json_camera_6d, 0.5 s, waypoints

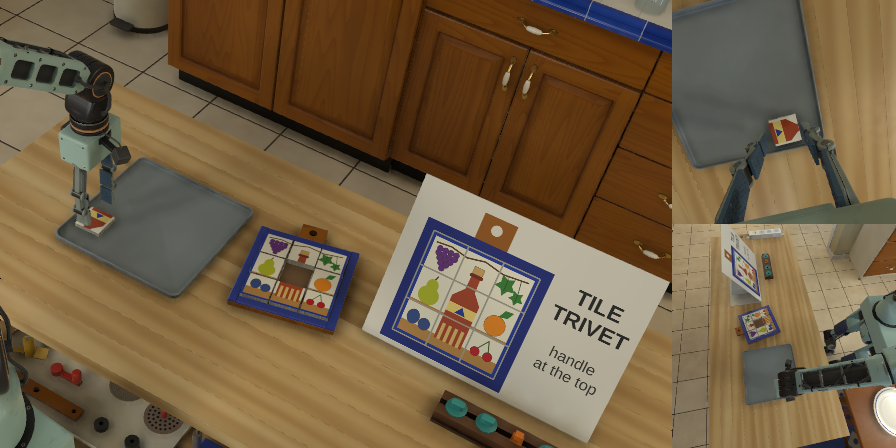R -438 -38 1627, -13 71 69, -43 59 -68, 57. Base. Camera 1223, 14 -70 -70
{"arm": {"position": [-0.438, -0.038, 1.627], "rotation": [0.894, 0.387, -0.227, -0.429, 0.589, -0.685], "gripper": 0.057}, "base": [0.000, 0.000, 0.000]}

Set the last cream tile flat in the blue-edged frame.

{"arm": {"position": [-0.444, -0.021, 1.642], "rotation": [0.897, 0.382, -0.221, -0.421, 0.592, -0.687], "gripper": 0.057}, "base": [0.000, 0.000, 0.000]}
